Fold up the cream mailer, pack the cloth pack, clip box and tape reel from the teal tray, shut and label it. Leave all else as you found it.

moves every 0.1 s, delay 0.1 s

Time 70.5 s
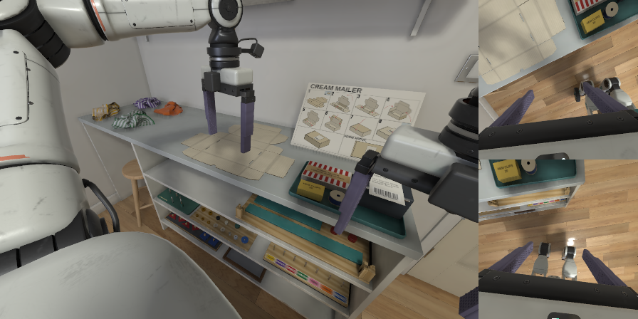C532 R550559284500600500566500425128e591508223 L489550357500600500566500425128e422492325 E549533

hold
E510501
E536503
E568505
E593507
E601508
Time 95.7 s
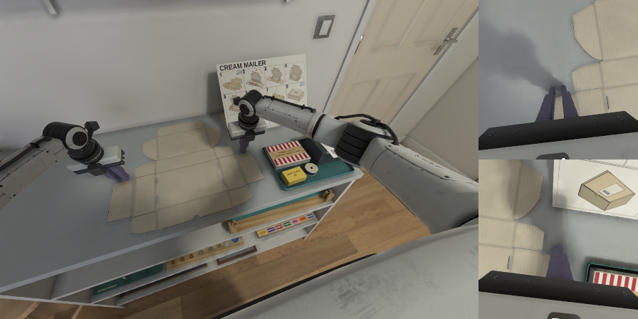C548 R500632385492597524595500532000e562560320 L389632348492597524595500532006e387560257 E482548

R508502479 L507502479
R506502481 L506502480e490499486
R503502488 L504502487
hold
hold
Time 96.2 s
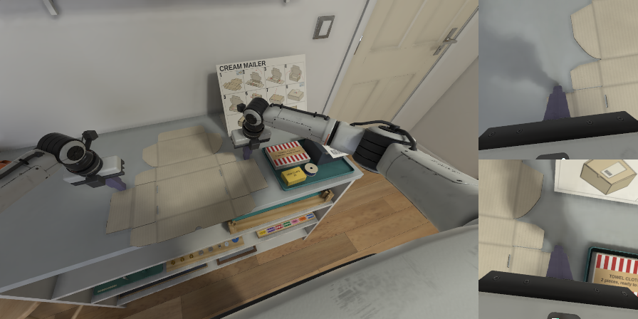C548 R503632376492597524595500532000e571562318 L392632339492597524595500531000e382562249 E482548

R498491496 L505491502498500499510
R495481490500500500500 L511482504497499499532
R493480476 L526482503496499498500
R494489459502500500500e518499496 L541491498493500498540
R494494452 L549494496493501498540
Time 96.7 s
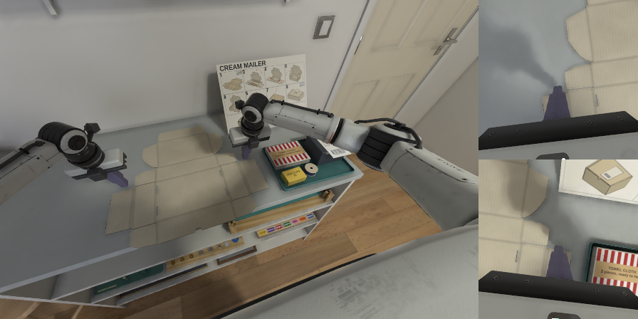C548 R502627370492597524595500532000e573561318 L398627339494598520595499532000e384560253 E482548

R495494451501500501500 L549495495493500498540
R494493450501500501500 L548495495492500497540e521498522
R494494450501500500500 L549496495492500497540e523497522
R493495451501500500500 L549499496493500498523
R492497451501500501500 L546505496494500498504
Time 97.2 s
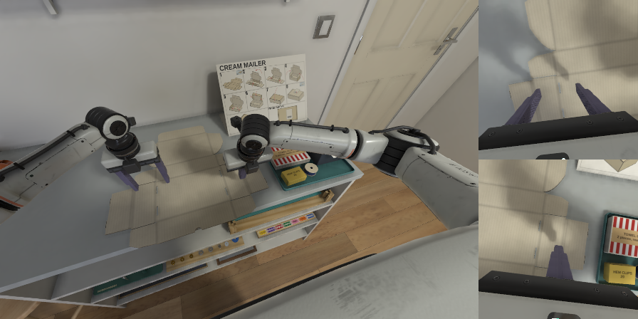C548 R499623343491596528595500532000e580562315 L425624337498600506595500532100e395559265 E482548

R489502452502500501500 L538513498
R486507453502500500500e481514499 L527521499499500499500
R482512455502500500500e475516499 L514521500
R480515457502500501500 L504515501
R480516457503500501500 L500512500
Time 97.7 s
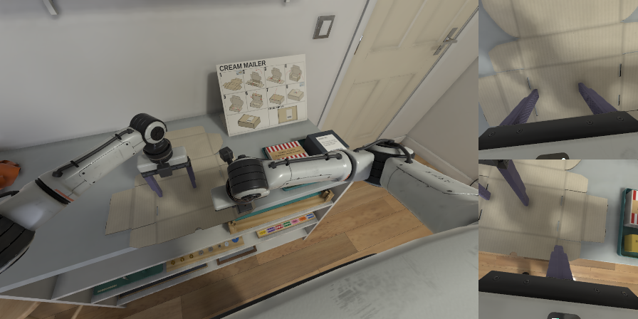C548 R492625317489594532595500532000e572570314 L443632336500600500595500532104e406564271 E482548

R481515460503500501500 L500514500
R488510476 L500515500
hold
hold
hold
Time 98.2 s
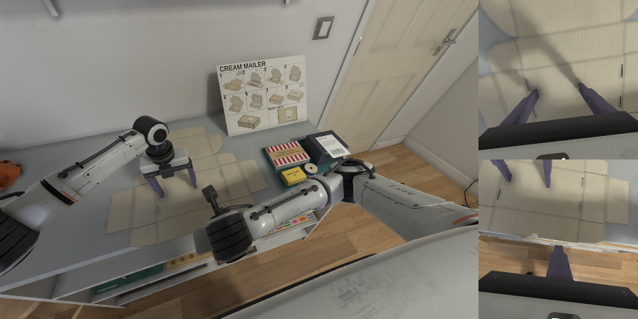C548 R485631301488592536595500531000e559579311 L443633337500600500595500532104e406564272 E482548

R499500502
hold
R499505503
R498513506
R497518508
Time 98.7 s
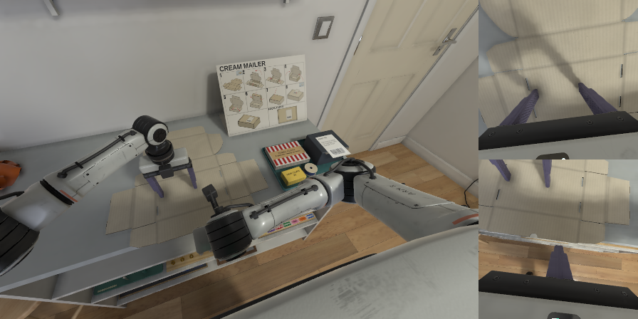C548 R485632302488593536595500531000e560579311 L443632337500600500595500532104e406564272 E482548

R497518509
R497509510
R497495509501500501500e500494505
R497483510502500501500
R496476512502500501500
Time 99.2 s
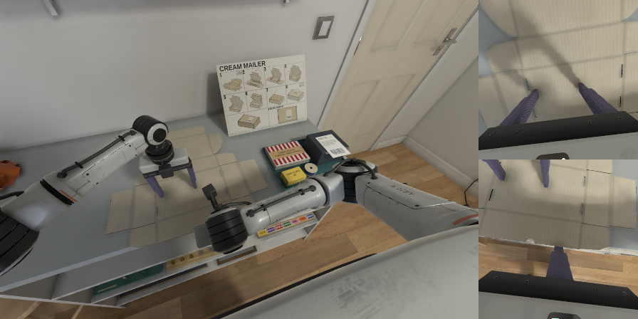C548 R483635306488592537595500532000e561579310 L443632337500600500595500532104e406564272 E482548

R493472519503500501500
R490471526503500502500
R487476532500500504500
R487485537495500507500 L500516497
R488494538490500509500e523488504
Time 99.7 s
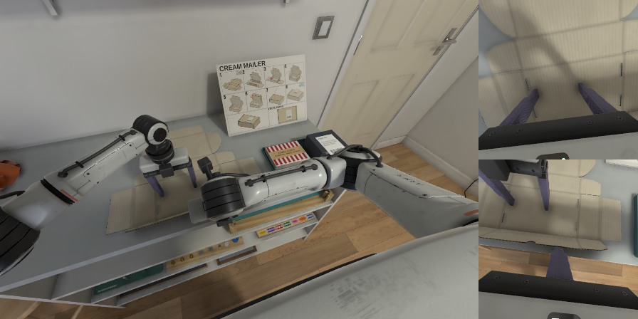C548 R480622316484592537595504532000e560572314 L443632338500600501595500533104e407564272 E482548

R489501537487499510500e522491502
R489508534486499509500e517496500
R491514529487499507500
R496509515495499503500
R503494495506501499500
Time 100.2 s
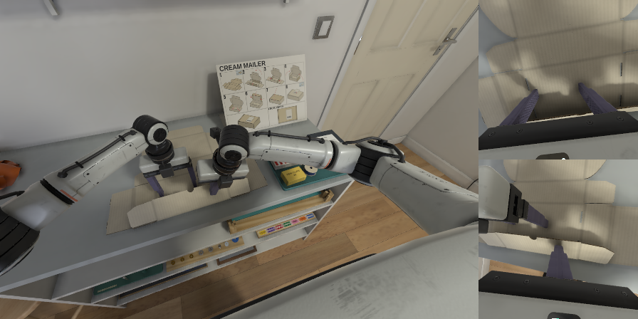C548 R474624331470595513592525530000e568569315 L443632338500600501595500533104e406564272 E482548

R510489482508502497500
R517493474501500499500
R523501475493499502500
R528505481488498503500
R532507487487497503500
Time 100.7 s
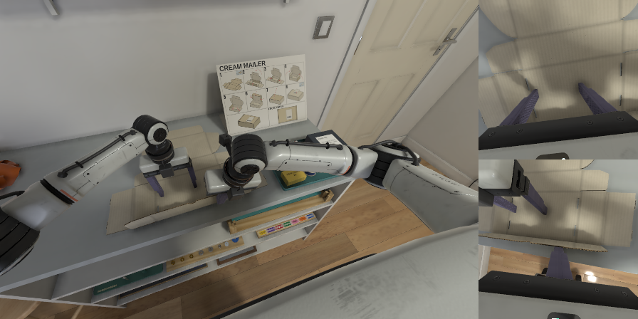C548 R483621320470595514592524530000e575569313 L443632337500600501595500533104e406564272 E482548

R534509492487496502500
R534510495488497501500
R534509497489497501500
R527507499492497500500
R512503500496499500500
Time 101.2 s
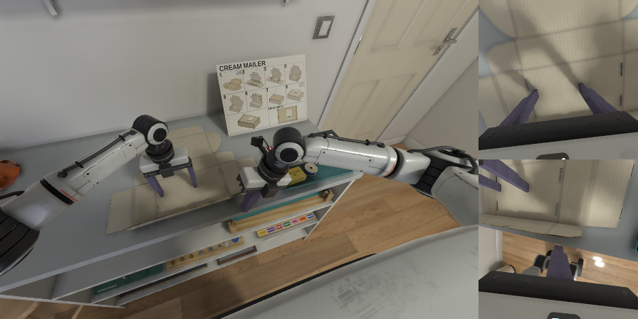C548 R502625316467594492589534530000e596566305 L443632337500600501595500533104e406564272 E482548

R502501501
hold
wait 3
R498502502
hold
R499502502
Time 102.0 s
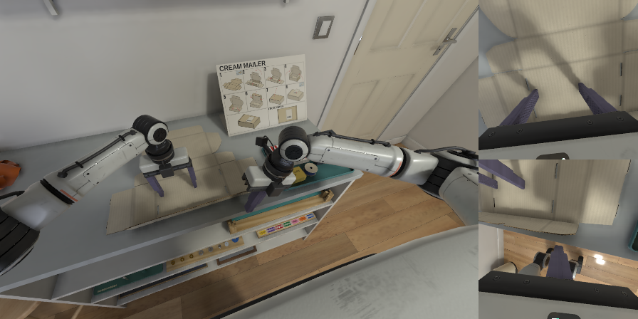C548 R503626316467594490589534529000e598565304 L443632337500600501595500533104e406564272 E482548

hold
hold
R498502519499498500500
R496503537499497500500e486497511
R494503543e483496513
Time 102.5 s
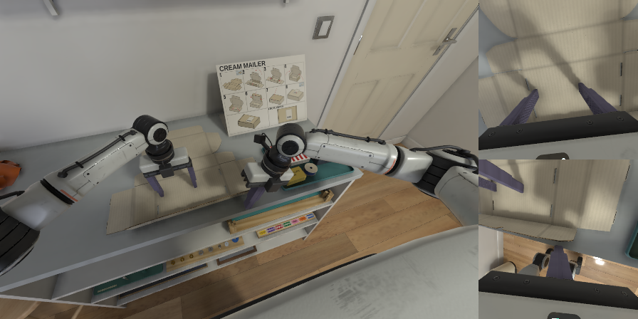C548 R503626322467594489589535531000e597566305 L443632338500600501595500533104e406564272 E482548

R492502540
R483501536
R472501531
R464501520
R461501505
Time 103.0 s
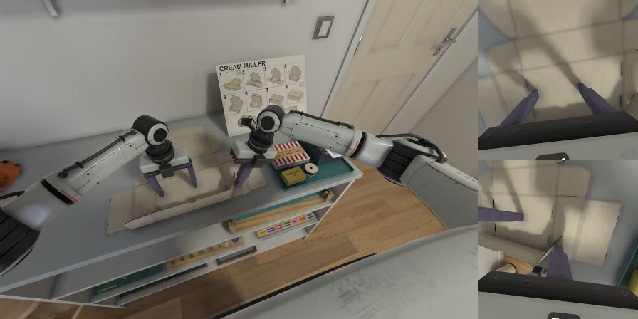C548 R493627340467594487588535532000e583566313 L443632337500600501595500533104e406564272 E482548

R463501491
R468501480501500500500
R478501476
R489501480
R506501505
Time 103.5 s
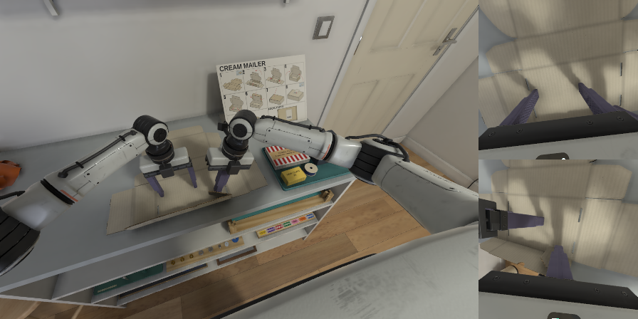C548 R477627332468594489588534532000e570568315 L443632337500600501595500533104e407564272 E482548

R521502531500500500500
R531502542502501499500
R531501541504501497500e512488503
R522500547507501495500
R512501553509502493500
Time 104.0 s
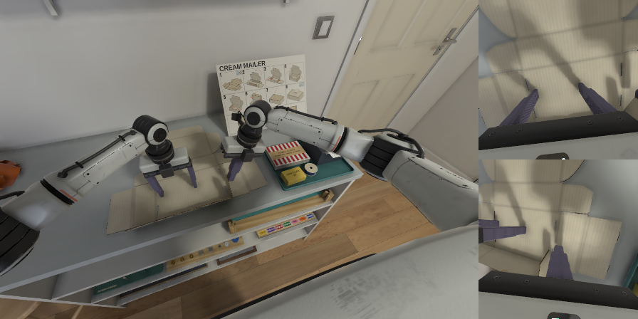C548 R490627349470595494590530533000e575565316 L443632338500600501595500533104e406564272 E482548

R508503553511502491500
R508505552512501489500
R508507549513501488500
R506507544513501488500
R503505528509501492500
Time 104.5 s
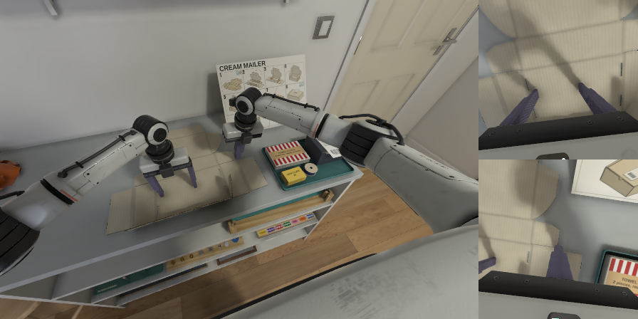C548 R494628374486598512593509534000e563560320 L443632337500600501595500533104e406564272 E482548

hold
R500502502
hold
hold
hold
R498507501
